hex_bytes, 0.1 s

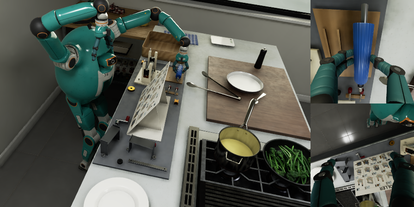R -201 673 1233, 0 100 0, 42 0 91, 126, tips 0 -75 146, 12 74 147, -12 74 147. L 286 1021 1690, 0 100 1, 98 0 -18, 33, tips 0 25 145, 12 -26 147, -12 -25 146. Base. Camera 1078, 6 62 78, 99 -10 0

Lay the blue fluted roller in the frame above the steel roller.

8008008008008008000008008008008008008008008008007E97CD77080280485EDA8800800800800800800800800800800800800
